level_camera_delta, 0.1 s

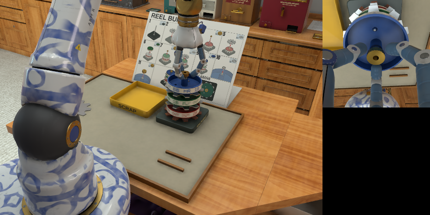R 79 392 844, 0 100 0, 42 0 -91, 32, tips 0 -24 147, 21 12 146, -21 12 146. Base. Camera 572, 0 53 85, 100 -1 0

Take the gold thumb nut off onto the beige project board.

R500500500500556500501t500500500i500500500m500500500 B500500500
